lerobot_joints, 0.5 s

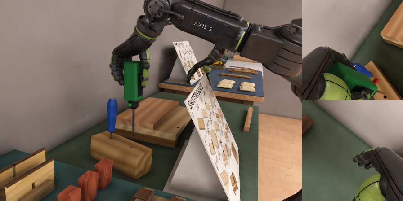R joints 78 86 -91 120 50 -57 60, 438 -396 142, 0 -1 -100, 98 -21 0, 96, tips 15 -12 123, 21 106 124, 4 106 125, -12 107 121, -29 104 102. L joints 81 50 -59 59 89 -76 -29, 613 379 261, -2 1 -100, -82 57 2, 35, tips 27 -22 124, 20 -74 126, 3 -69 125, -13 -64 121, -28 -67 109. Torso joints 445. Base. Camera 435 1087 408, 17 -95 -26, -98 -19 7
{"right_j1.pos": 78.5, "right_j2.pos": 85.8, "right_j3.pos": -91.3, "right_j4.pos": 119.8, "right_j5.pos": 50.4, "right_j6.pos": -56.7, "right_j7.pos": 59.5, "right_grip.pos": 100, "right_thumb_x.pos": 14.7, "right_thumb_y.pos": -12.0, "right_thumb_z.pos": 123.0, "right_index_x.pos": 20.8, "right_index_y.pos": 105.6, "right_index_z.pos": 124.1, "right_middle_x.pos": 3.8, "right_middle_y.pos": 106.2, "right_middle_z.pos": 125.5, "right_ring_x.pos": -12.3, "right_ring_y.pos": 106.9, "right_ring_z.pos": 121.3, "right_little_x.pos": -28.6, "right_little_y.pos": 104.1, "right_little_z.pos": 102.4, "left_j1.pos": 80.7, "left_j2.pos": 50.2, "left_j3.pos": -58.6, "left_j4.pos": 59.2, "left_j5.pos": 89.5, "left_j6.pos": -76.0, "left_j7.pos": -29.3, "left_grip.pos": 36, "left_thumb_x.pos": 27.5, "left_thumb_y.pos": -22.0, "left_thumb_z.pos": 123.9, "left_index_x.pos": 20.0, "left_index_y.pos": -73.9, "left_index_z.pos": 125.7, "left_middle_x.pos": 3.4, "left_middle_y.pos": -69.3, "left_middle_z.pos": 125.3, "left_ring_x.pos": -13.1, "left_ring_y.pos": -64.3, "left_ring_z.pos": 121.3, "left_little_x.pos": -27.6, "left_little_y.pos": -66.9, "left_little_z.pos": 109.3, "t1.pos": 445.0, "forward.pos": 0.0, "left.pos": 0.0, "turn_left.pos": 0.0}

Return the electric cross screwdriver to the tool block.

{"right_j1.pos": 78.5, "right_j2.pos": 85.8, "right_j3.pos": -91.3, "right_j4.pos": 119.8, "right_j5.pos": 50.4, "right_j6.pos": -56.7, "right_j7.pos": 59.5, "right_grip.pos": 100, "right_thumb_x.pos": 14.7, "right_thumb_y.pos": -12.2, "right_thumb_z.pos": 123.4, "right_index_x.pos": 20.7, "right_index_y.pos": 105.6, "right_index_z.pos": 124.0, "right_middle_x.pos": 3.8, "right_middle_y.pos": 106.2, "right_middle_z.pos": 125.5, "right_ring_x.pos": -12.3, "right_ring_y.pos": 106.8, "right_ring_z.pos": 121.3, "right_little_x.pos": -28.2, "right_little_y.pos": 103.6, "right_little_z.pos": 102.8, "left_j1.pos": 80.0, "left_j2.pos": 50.3, "left_j3.pos": -58.4, "left_j4.pos": 58.4, "left_j5.pos": 89.6, "left_j6.pos": -75.8, "left_j7.pos": -30.6, "left_grip.pos": 20, "left_thumb_x.pos": 26.0, "left_thumb_y.pos": -40.0, "left_thumb_z.pos": 120.0, "left_index_x.pos": 20.2, "left_index_y.pos": -62.8, "left_index_z.pos": 123.7, "left_middle_x.pos": 3.7, "left_middle_y.pos": -63.6, "left_middle_z.pos": 123.1, "left_ring_x.pos": -13.0, "left_ring_y.pos": -63.0, "left_ring_z.pos": 120.8, "left_little_x.pos": -27.5, "left_little_y.pos": -67.2, "left_little_z.pos": 109.3, "t1.pos": 445.0, "forward.pos": -0.1, "left.pos": 0.1, "turn_left.pos": 0.0}
